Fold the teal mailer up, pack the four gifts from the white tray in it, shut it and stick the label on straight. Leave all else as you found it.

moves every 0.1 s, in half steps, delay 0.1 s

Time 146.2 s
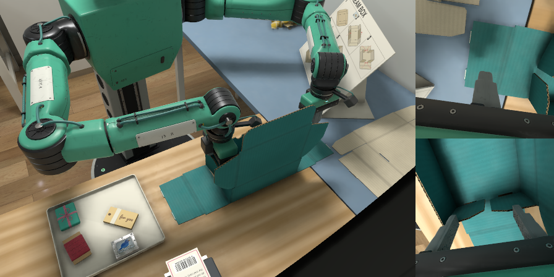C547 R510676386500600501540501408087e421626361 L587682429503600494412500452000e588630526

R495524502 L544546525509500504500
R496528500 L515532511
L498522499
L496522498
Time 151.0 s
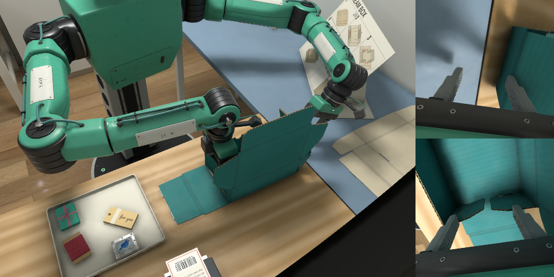C547 R510676386500600501540501409087e421626361 L576683422455586476424449459070e587640527

hold
hold
L484492496494500510500
L473474491487498525500
L467460486487498527500
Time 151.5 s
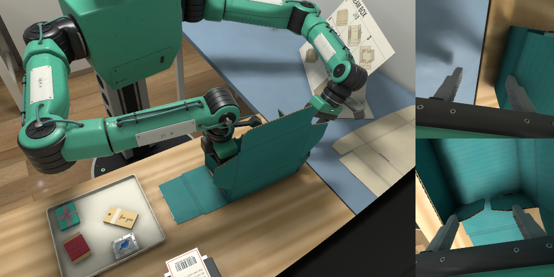C547 R510676386500600501540501409086e421626361 L575682421453584474426446460070e587641527

L464456483486500522500
L455464477491502516500
L451474473e499498482
L448488469500500500500e499494476
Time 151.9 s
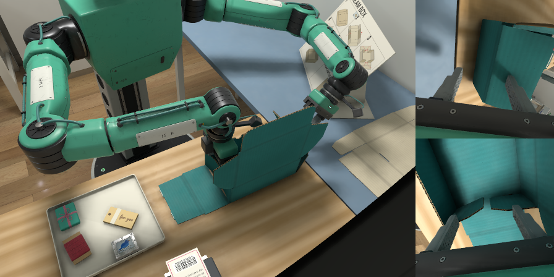C547 R511676386500600501540501409087e422626361 L568675418440573467436431465070e587643527

L449504472503500493500
L454516476510500482500
L461518479516500472500
L474516485519500465500
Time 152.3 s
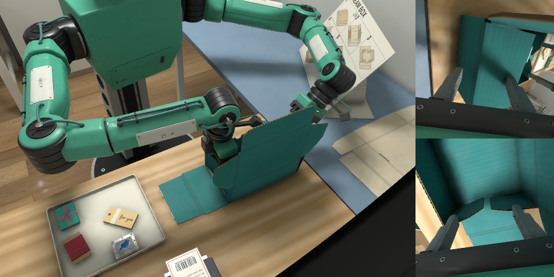C547 R511676386500600501540501409087e422626361 L558675412444577470433436463070e587641522

L484518491519498460494
L493520497507496453500
L500524500497496445489
L510526496489494439500e500474494
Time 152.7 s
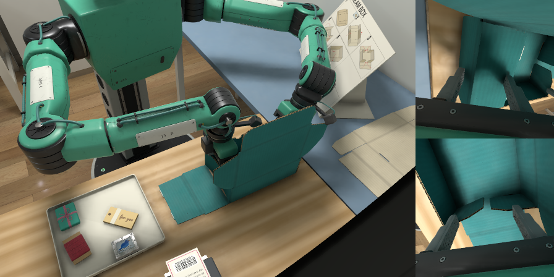C547 R511676386501600501540501408087e422626361 L554679410469592478418462457064e586635514

L517530485486492440489e498480484
L521530481479490448500
L522528479472490453490
L527526481466494466500
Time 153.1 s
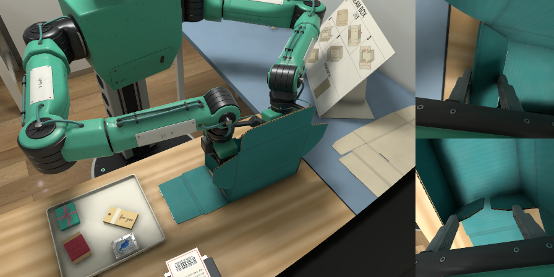C547 R511676386501600501540501408087e422626361 L557684408510594467411494454042e586632512

L528520484464498476493
L522512494478500486493
L514508497492500494474
L510502498
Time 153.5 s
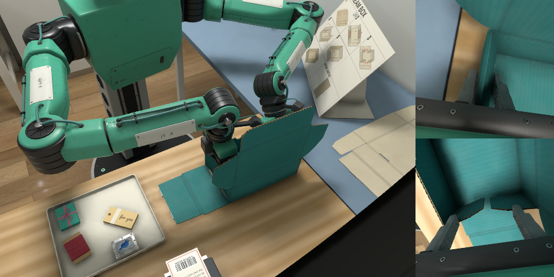C547 R510676386501600501540501408087e422626361 L561688405527581448412500453026e587636517

L509498499
L501496498
hold
hold
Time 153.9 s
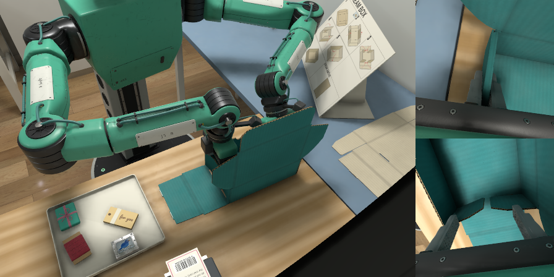C547 R510676386500600501540501408087e422626361 L562688406527581448411499454009e587636518

hold
hold
hold
L501498498500496500500
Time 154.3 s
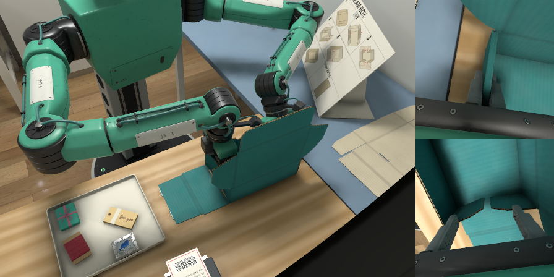C547 R510676386500600501540501408087e422626361 L562688406527581448411500454008e587636518

L501502498500496500508
L501516498
L501528498
L501538498501498498508e498510490
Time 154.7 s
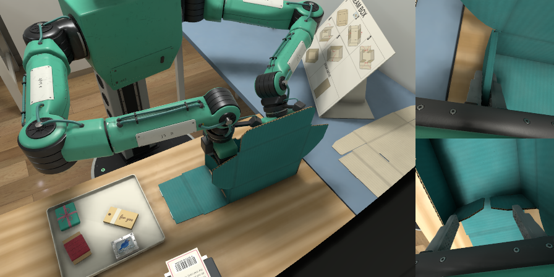C547 R510676386500600501540501408087e422626361 L562688406527581447412499453009e587637518

L501544498e498512490
L501548498
L502550496
L502548496497498497500
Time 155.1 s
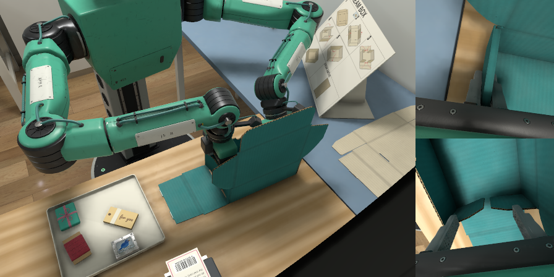C547 R510676386501600501540501408087e422626361 L562690406527582449412499453010e587637517

hold
hold
hold
hold
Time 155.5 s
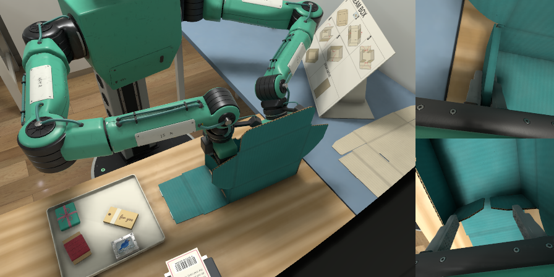C547 R510676386501600501540501408087e422626361 L562691406526583450412499453010e587637517

hold
R496512500 L502544494493498495490
R496496500
R496480500
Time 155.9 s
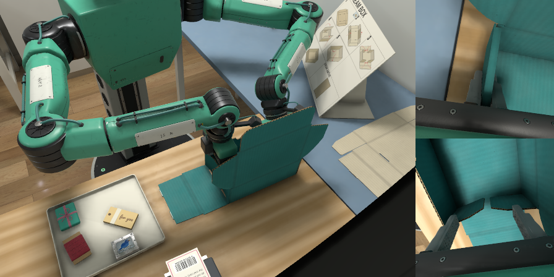C547 R510676386500600501540501408087e422626361 L562691406526583450412499453010e587637517

R494468498498504499460
R469474485498528499460
R441492471500552500460e441492482
R425502462500566500460e422494480
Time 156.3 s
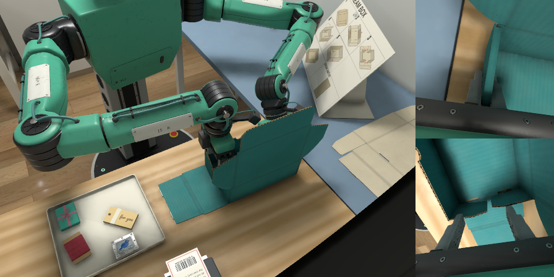C547 R507671386500600500533500405056e419624360 L562691406526583450412500453009e587637517

R422506463500570500462e423498483
R428514465502568501500e426508486
R435518464500568500500e428504490
R441538464500568500500
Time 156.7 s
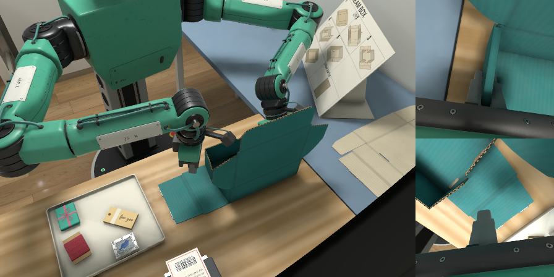C547 R492672378501600500484500401000e403624356 L562691406526583450412500453009e587636517

R447546465500568500500
R450550464502568501500
R450550464502568501500
R449550466500568500500
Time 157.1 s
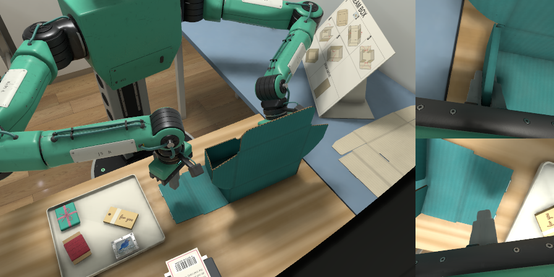C547 R480681371501600500438500421000e389628355 L562691406526583450412500453009e587637517

R453548467500564500500e451518503
R472540479500540500500e469508502
R490532492e493508501 L502542494
R501526498 L502528490493498495500
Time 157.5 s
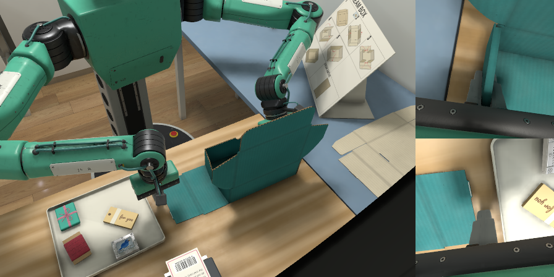C547 R471690365501600500411501453000e379632356 L562691406526583450412500453009e587637517

R503524499 L503516488493500495500
R500516500 L503512488
hold
hold
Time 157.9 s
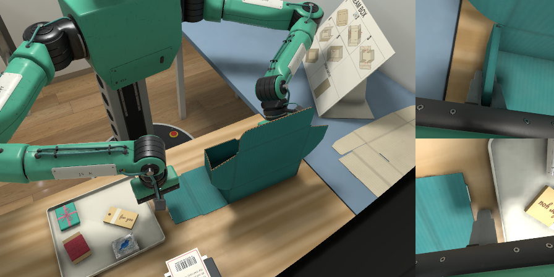C547 R471694365501600500411501454000e379633356 L562691405525583450411500454009e586637516

hold
R506506502
R513502505499502502500
R518502508
R518500508
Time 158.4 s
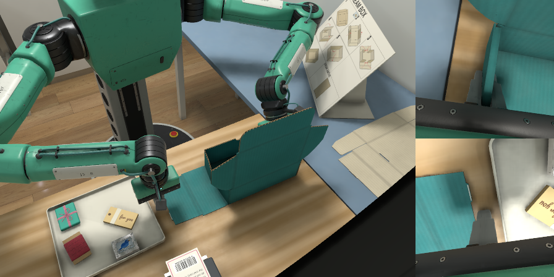C547 R472694365500600500411500455000e381633356 L562691405526583450411500454009e586637516

R510492506
R508484506
R510474506
R512468507
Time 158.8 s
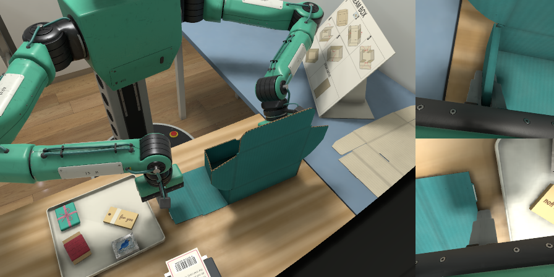C547 R473693366499600500411499455000e383633355 L562691405526583450411500454009e587637517

R515464511
R519464512
R522466514
R524470515
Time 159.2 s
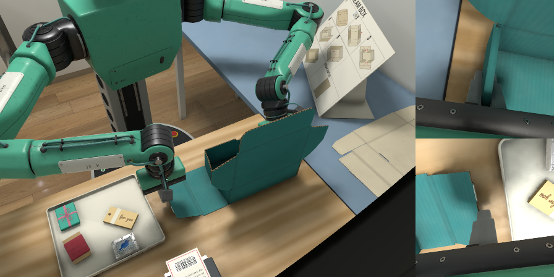C547 R475686367499600499411499455000e385630355 L562691405526583450411500454009e587637516

R528472516
R532478518502498494500
R540490523505498487500
R549504527511500479500e511514500
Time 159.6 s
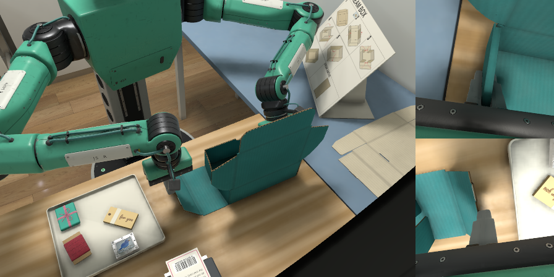C547 R480679369500600500411500455000e389627355 L562691405525583450411500454009e587637516

R551510528516500472500
R543510522514500471500
R521520513511500479500
R503530503506500485500
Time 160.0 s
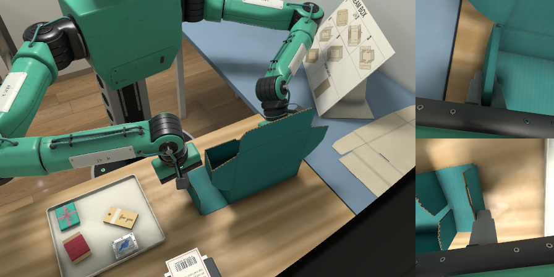C547 R489680374517598508412519456000e389631355 L562691405526583450411500454009e587636516

R491538496
R487540495499498502500
R485538494494498515500
R489536495487500525500
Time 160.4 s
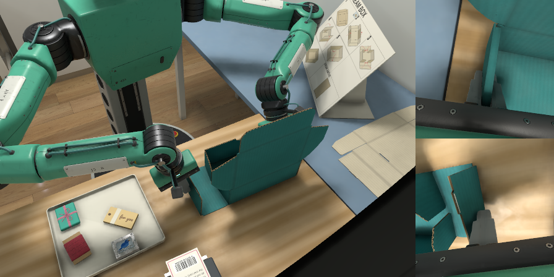C547 R488687374522597511414525456000e385636356 L562691405526583450411500454009e587636516

R496526498487500527500
R502518501487500525500
R510510506491500516500
R517504511495500507500e536490502
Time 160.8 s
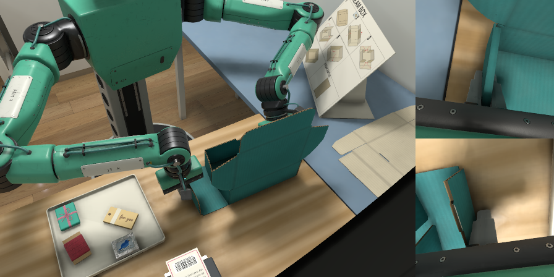C547 R487693373505600503411506455000e394635356 L562691405526583450411500454009e586636516

R516494509
R510482506 L502512496
R510472506503500493500
R511466509505500487500
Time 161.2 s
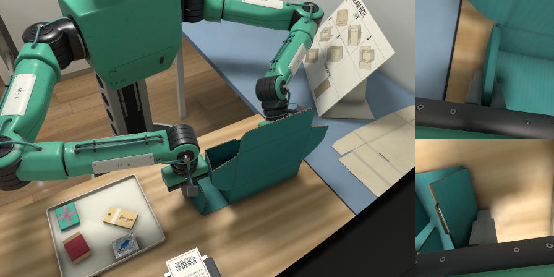C547 R489692374501600500411501455000e398633356 L562691405526583450411500454009e587637516

R508464506511500479500
R505466504514498471520
R503474503517500466500
R503478503521500461540
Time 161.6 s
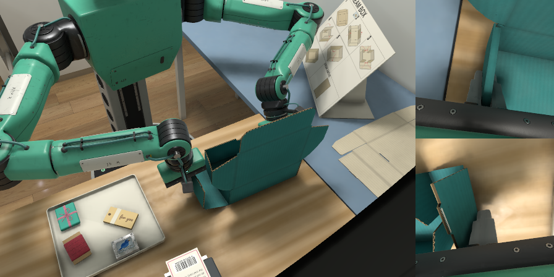C547 R490686374514599507412516455000e392634355 L562691405526583450411500454009e586637516

R513492510521500459526
R520500510521500459530
R521486511521500459500e450534510
R523468512518500462500
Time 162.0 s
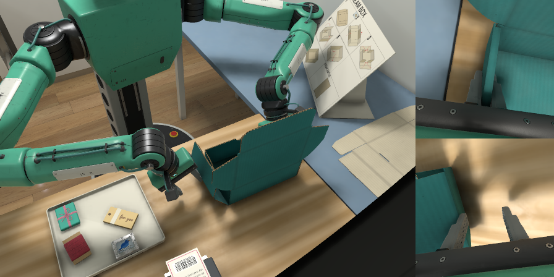C547 R492683375541589521421546460066e378641357 L562691405526583450411500454009e587637516

R529456514515500469500
R535458519512500477500
R543466522509500484500
R547476526
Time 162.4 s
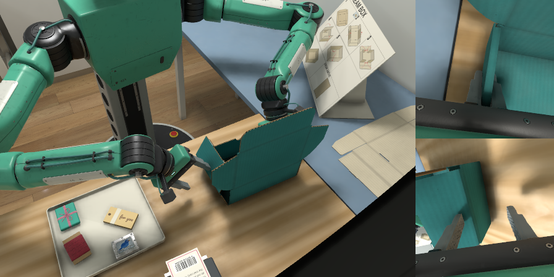C547 R498675378559575530433566466069e374644358 L562691405526583450411500454009e587637516

R551490528500500500500
R552504526495500507500
R545514523490500518500
R535516519486500529500e582462495
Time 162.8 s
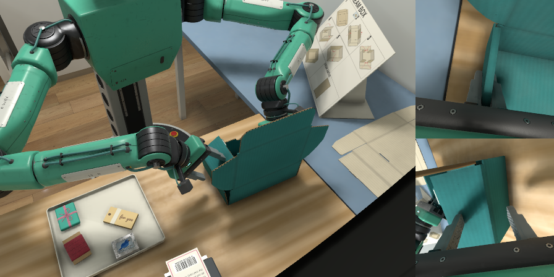C547 R508673384560574530434567466070e385645357 L562691405526583450411500454009e587636516

R524518515481500535500
R514518508478500536494
R503520503465502533500
R496524498452504527489
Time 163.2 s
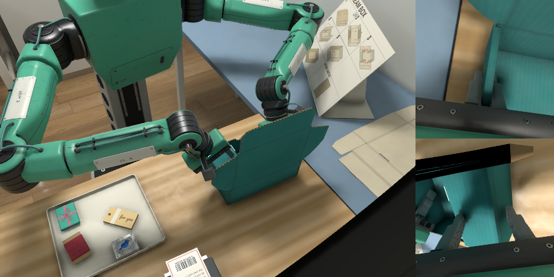C547 R514677387541589520421546459064e402636357 L562691405526583450411500454009e586636516

R496526490444506524500
R500528478441510523489
R502528470443510513500e561462519
R502528470447508502490 Le499510502
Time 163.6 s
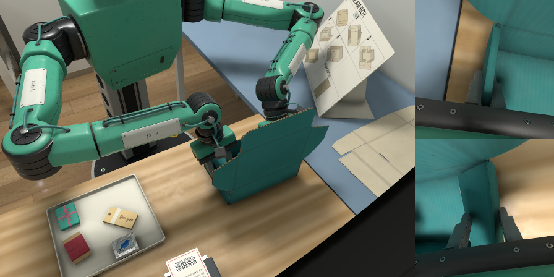C547 R514682384523596483413512452042e416626359 L562691405526583450411500453009e586636516

R496524468452506491500e519496506
R495516470461502484493e506508502
R491516479477500488500
R495508487491502496474
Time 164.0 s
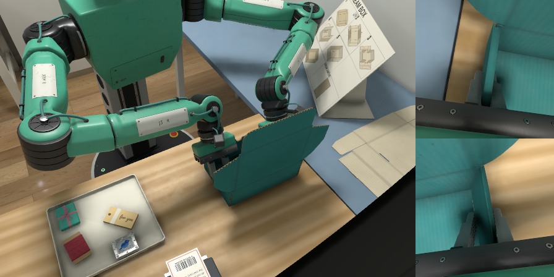C547 R514686379526583451411501454026e421623361 L562691405526583451412500453009e586636516

R497500492
R498496499
hold
hold
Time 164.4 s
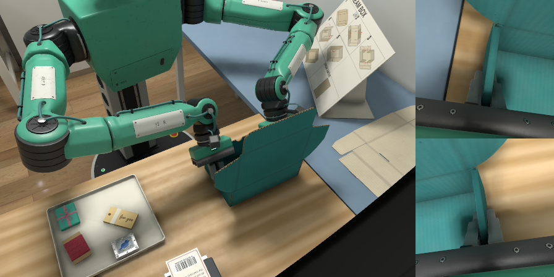C547 R513687377528581448411501454009e420623361 L562691405527583451412500453009e587637516

hold
hold
hold
hold
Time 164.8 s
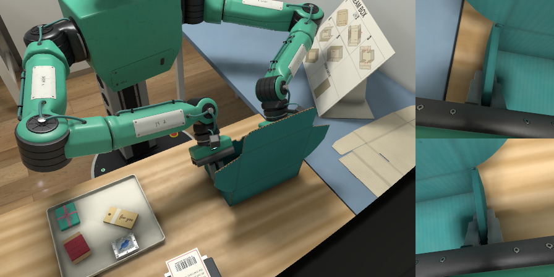C547 R513687377528581448412500453008e420623361 L562691405527583451412500453009e587637516

R503512499500504500508 L499514497493502497508
R503526499
R502536501500502500508 L499520497
R500544500 L499528497
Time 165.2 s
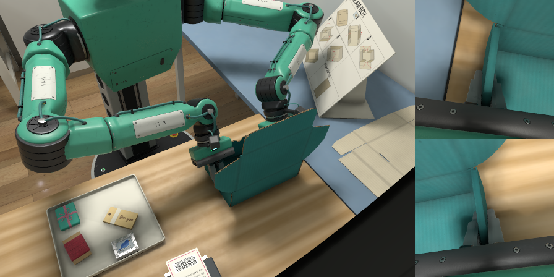C547 R513688377528580448411501454010e420624361 L562691405527583451412500453010e586637516

R500548500 L499536497
R503550499 L499544497
hold
R503546497 L498546499
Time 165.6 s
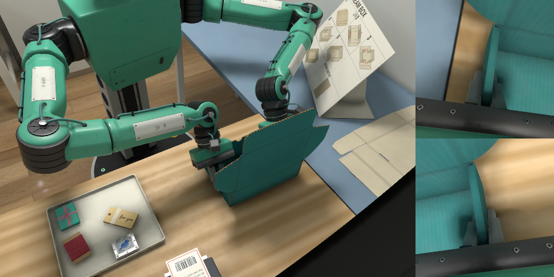C547 R513690377526583451411501455010e420626361 L562691405527583451412500453010e586637515

hold
hold
hold
hold
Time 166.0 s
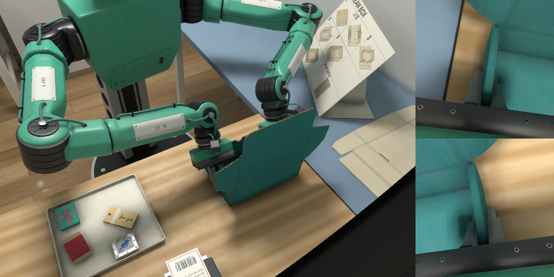C547 R513690378526583451411501454010e420626361 L562691405527583451412500453010e586638515

hold
R504518495e509502504 L498520495e499526508
R504496495488500497520e504488502 L498496490493504497521e500502504
R504486495 L498486490e501492503
